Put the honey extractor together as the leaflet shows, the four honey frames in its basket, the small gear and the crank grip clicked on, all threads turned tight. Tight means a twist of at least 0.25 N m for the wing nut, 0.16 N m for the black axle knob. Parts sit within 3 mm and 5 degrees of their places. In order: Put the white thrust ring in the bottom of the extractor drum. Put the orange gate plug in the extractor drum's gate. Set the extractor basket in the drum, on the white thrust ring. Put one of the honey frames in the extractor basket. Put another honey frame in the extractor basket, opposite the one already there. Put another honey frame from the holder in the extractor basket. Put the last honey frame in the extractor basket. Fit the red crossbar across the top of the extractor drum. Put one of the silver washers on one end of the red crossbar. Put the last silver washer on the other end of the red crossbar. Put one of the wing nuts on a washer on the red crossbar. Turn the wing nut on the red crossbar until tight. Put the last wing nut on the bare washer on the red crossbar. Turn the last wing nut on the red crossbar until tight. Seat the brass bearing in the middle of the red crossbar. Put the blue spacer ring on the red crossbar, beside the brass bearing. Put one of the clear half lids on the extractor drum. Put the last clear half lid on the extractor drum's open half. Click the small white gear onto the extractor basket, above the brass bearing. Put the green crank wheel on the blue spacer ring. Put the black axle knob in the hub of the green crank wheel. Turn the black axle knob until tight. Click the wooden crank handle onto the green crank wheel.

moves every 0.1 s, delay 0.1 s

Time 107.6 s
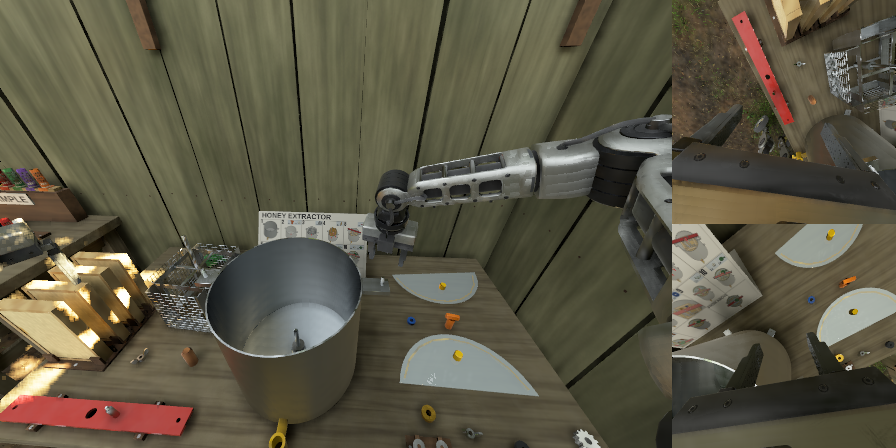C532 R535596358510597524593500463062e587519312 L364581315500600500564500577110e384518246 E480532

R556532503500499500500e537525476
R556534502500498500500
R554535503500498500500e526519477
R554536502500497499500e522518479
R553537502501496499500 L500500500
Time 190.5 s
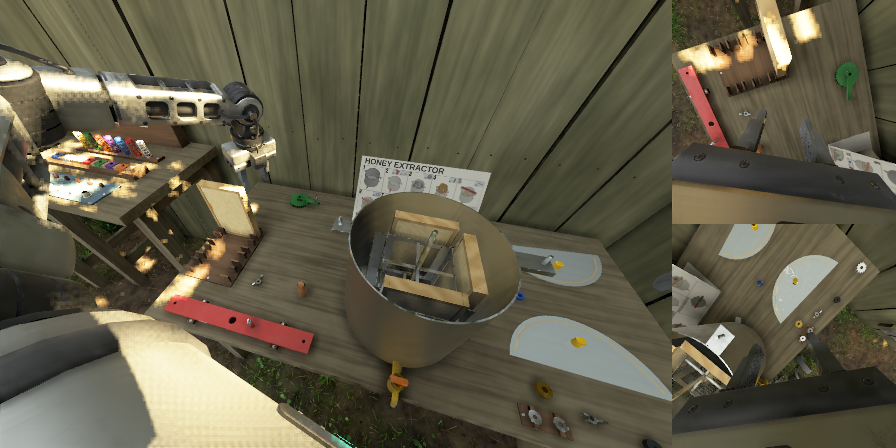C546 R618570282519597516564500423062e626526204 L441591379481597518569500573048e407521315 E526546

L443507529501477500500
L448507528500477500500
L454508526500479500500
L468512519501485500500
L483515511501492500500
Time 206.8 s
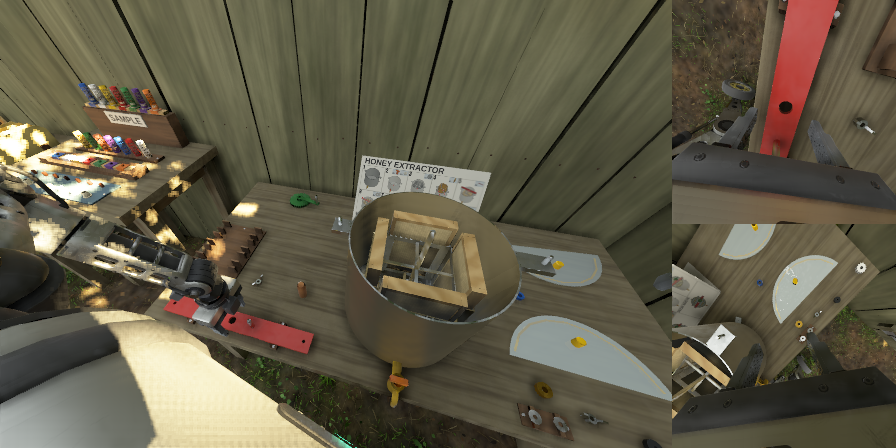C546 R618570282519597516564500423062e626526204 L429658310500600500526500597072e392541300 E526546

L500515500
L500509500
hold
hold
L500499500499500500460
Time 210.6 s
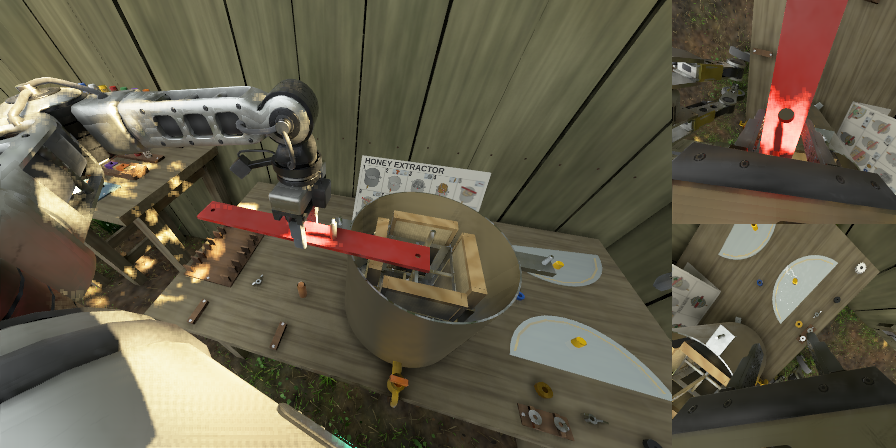C546 R618570282519597516564500423062e626526204 L489580321500600500528500596050e417530322 E526546

L557493504
L557492504501500500500
L557491504501500500500
L557490504
L556490504500500499500
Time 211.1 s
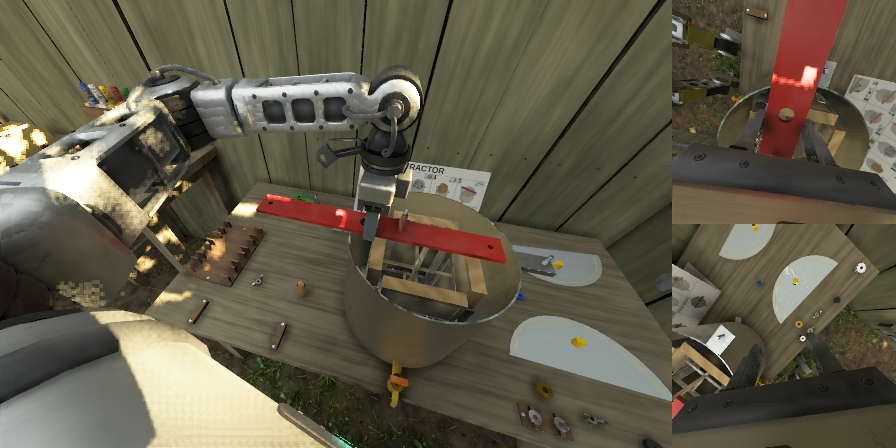C546 R618570282519597516564500423062e626526204 L520576323499600500527500596050e449529330 E526546

L556491504
L554495504
L548501504
L531509504
L514515503
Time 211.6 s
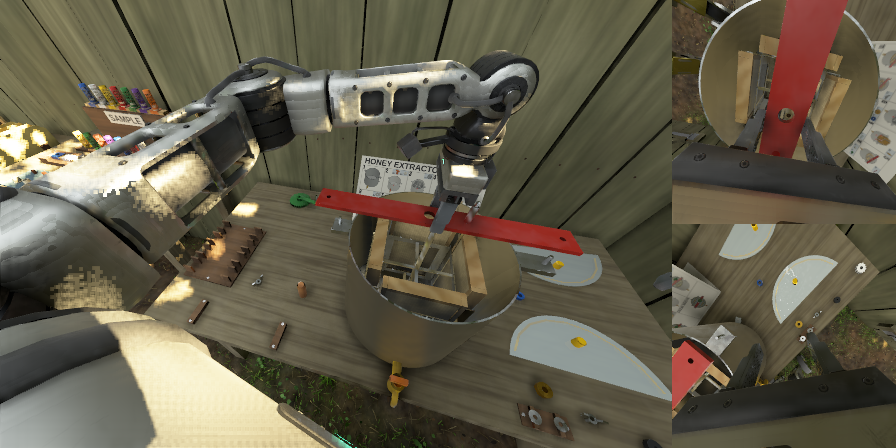C546 R618570282519597516564500423062e626526204 L546574324499600499526501596050e477527326 E526546

L504512503
hold
L500499500500499500500
L499498500
hold
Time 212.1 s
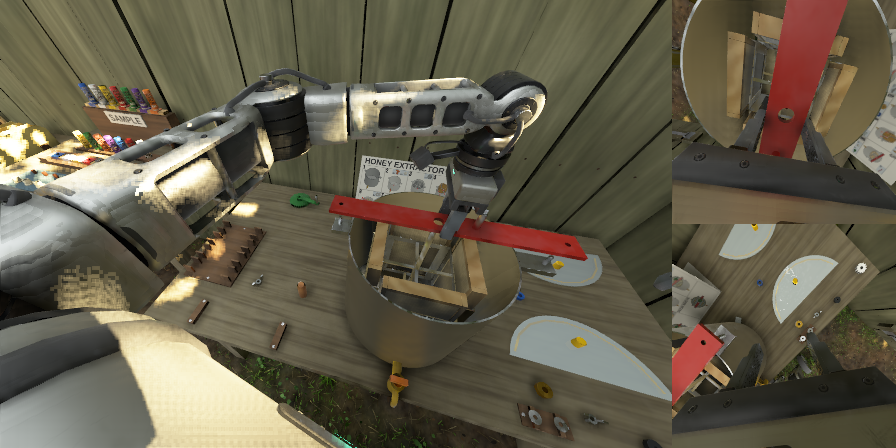C546 R618570282519597516564500423062e626526204 L553579325500600500526500597050e481529324 E526546

L500499500
L500506500
L499513500501500499500
L499515500
L499512500
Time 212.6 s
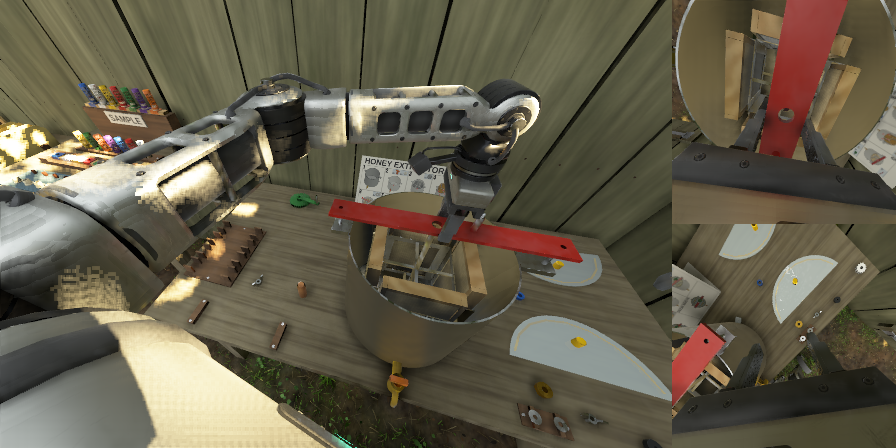C546 R618570282519597516564500423062e626526204 L552582325500600500526500597050e480530325 E526546

L500510500
L500509500
L500505500
hold
hold
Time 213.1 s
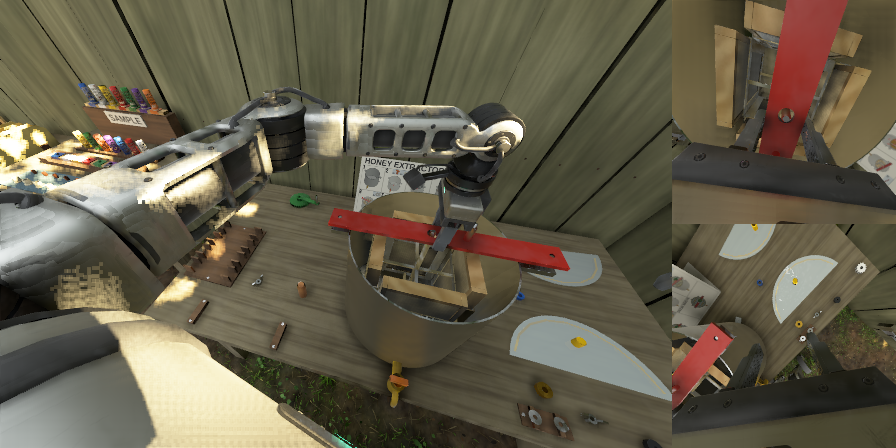C546 R618570282519597516564500423062e626526204 L552588325500600501526499597050e480533325 E526546

L500503499
L500508499
L500510499
L500508500
L500503500500499500500
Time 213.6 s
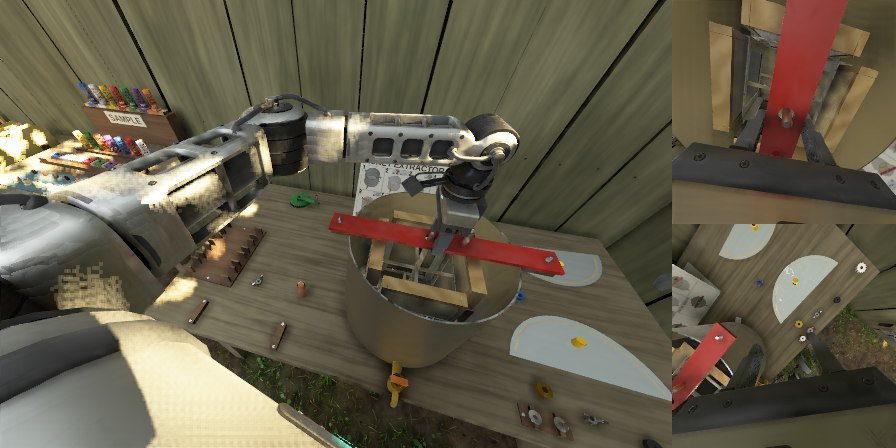C546 R618570282519597516564500423062e626526204 L552592325500600500526499597050e480535325 E526546

L500500500
hold
hold
L500498500500500500500
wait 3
L500500500500500500522
hold
L500501500
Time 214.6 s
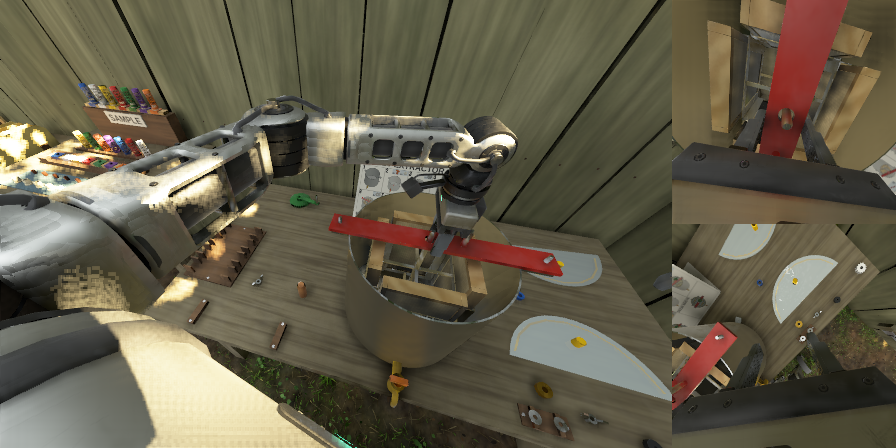C546 R618570282519597516564500423062e626526204 L552592325500600500526500597050e480536324 E526546

hold
hold
hold
R500503498500501500476 L500496500
R501511494500505501500 L500486500
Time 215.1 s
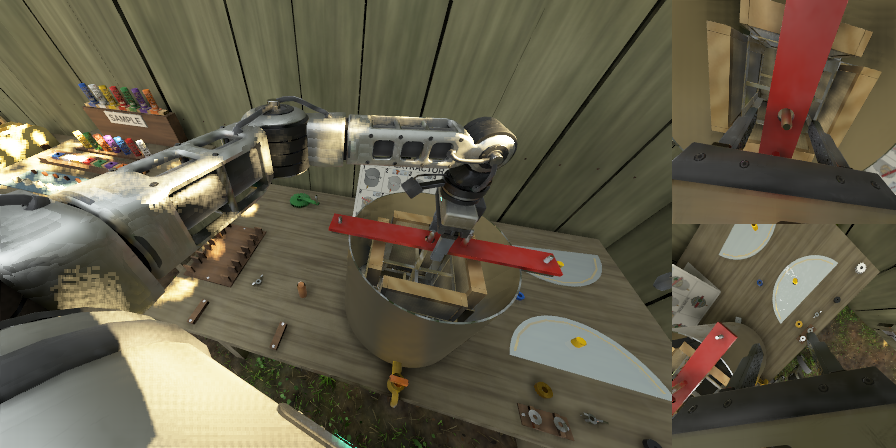C546 R618570282519597516564500423062e626526204 L552592325500600500526500597072e480536324 E526546

R503521489499512502500 L500476500500499500500
R503533486498522503500 L498470500
R503540485498530503500 L490471502500497500500
R503543485498535504500 L473479509500491501500
R503541487499536505500 L456490514500485502500
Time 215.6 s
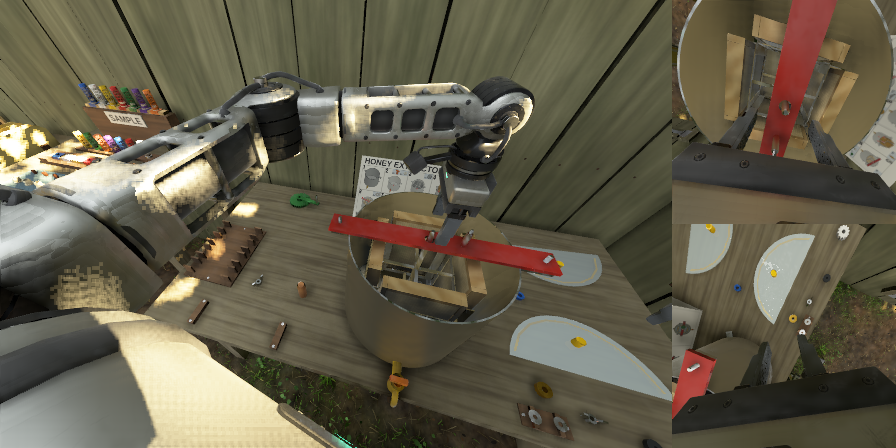C546 R620586276519598507532500405038e625529202 L549579326500600500522500598072e478530326 E526546

R502540488499536505500 L445498519500481501500
R502540488500536505500 L441502521500480501500
R502539487501537504500 L440505522500480502500
R503538487502537504500 L440505522500480502500
R503537487502536504500e499507497 L440505523500481501500
